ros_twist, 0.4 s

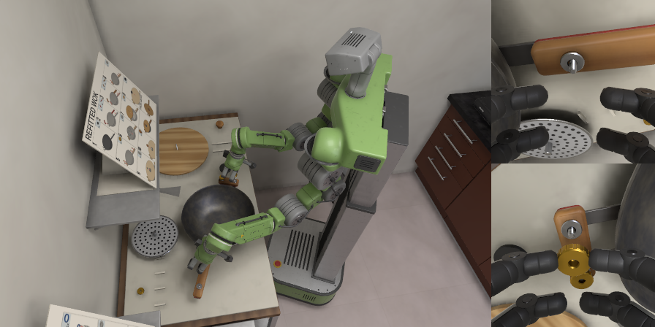R 431 95 130, 19 -1 -98, 7 100 0, 19, tips 18 -17 131, 18 18 131, -18 12 129, -18 -13 129. L 423 488 120, 39 -3 -92, 7 100 0, 37, tips 18 27 130, 18 -26 131, -18 -27 131, -18 27 131. Base. Camera 133 952 1327, 16 -61 -78, -96 -29 2

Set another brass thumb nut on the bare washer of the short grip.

right_twist: {linear: {x: 0.000, y: -0.003, z: -0.046}, angular: {x: 0.00, y: 0.00, z: 0.00}}
right_gripper: {position: 0.004}
right_thumb: {thumb_x: 0.000, thumb_y: 0.000, thumb_z: 0.000}
right_index: {index_x: 0.000, index_y: 0.000, index_z: 0.000}
right_middle: {middle_x: 0.000, middle_y: 0.000, middle_z: 0.000}
right_ring: {ring_x: 0.000, ring_y: 0.000, ring_z: 0.000}
left_twist: {linear: {x: 0.000, y: 0.000, z: 0.000}, angular: {x: 0.00, y: 0.00, z: 0.00}}
left_gripper: {position: 0.037}
left_thumb: {thumb_x: 0.000, thumb_y: 0.000, thumb_z: 0.000}
left_index: {index_x: 0.000, index_y: 0.000, index_z: 0.000}
left_middle: {middle_x: 0.000, middle_y: 0.000, middle_z: 0.000}
left_ring: {ring_x: 0.000, ring_y: 0.000, ring_z: 0.000}
cmd_vel: {linear: {x: 0.000, y: 0.000}, angular: {z: 0.000}}
